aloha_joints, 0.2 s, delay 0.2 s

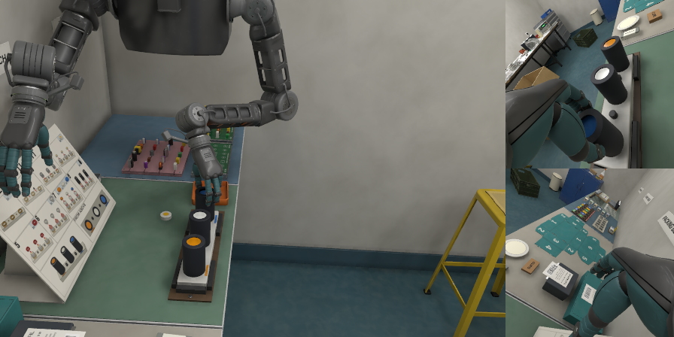R joints 45 12 -24 85 14 -88 22, 679 -162 1163, 0 0 -100, 100 0 0, 96, tips 15 -12 123, 21 106 124, 4 106 125, -13 107 122. L joints -8 19 -42 120 -28 -95 77, 356 132 930, -1 0 -100, -81 -59 1, 49, tips 15 -13 124, 24 -78 126, 6 -77 125, -10 -40 59. Torso joints 529. Base. Camera 1442 264 1626, -88 0 -48, -3 100 5
[-0.135, 0.336, -0.738, 2.094, -0.482, -1.650, 1.352, 0.51, 0.015, -0.013, 0.124, 0.024, -0.078, 0.126, 0.006, -0.077, 0.125, -0.010, -0.040, 0.059, 0.789, 0.208, -0.421, 1.480, 0.249, -1.529, 0.390, 1.00, 0.015, -0.012, 0.123, 0.021, 0.106, 0.124, 0.004, 0.106, 0.125, -0.013, 0.107, 0.122, 0.529, 0.000, 0.000, 0.000]

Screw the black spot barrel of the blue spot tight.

[-0.022, 0.776, -0.812, 2.198, 0.046, -1.079, 0.801, 0.35, 0.016, -0.031, 0.121, 0.023, -0.068, 0.124, 0.006, -0.068, 0.123, -0.010, -0.042, 0.057, 0.791, 0.209, -0.421, 1.480, 0.249, -1.531, 0.389, 1.00, 0.015, -0.012, 0.123, 0.021, 0.106, 0.124, 0.004, 0.106, 0.125, -0.013, 0.107, 0.122, 0.528, 0.000, 0.000, 0.000]
